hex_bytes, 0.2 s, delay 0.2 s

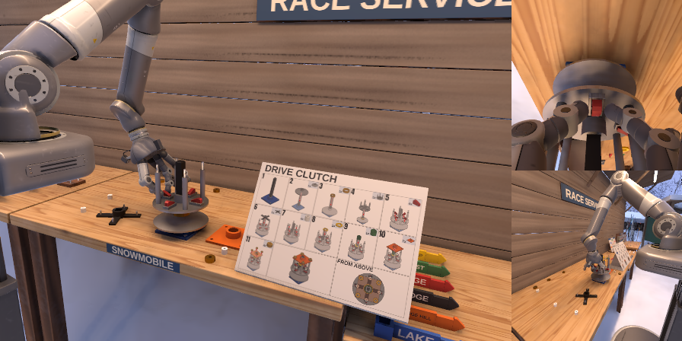R -286 369 1045, 42 90 -15, 37 -2 93, 19, tips 0 -22 176, 30 103 172, 0 20 178, -30 101 173. Base. Camera 496, 1 27 96, 100 -5 0

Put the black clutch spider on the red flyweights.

86180478D800800800D8A8008008008008457CC8008008008008537BB800800800
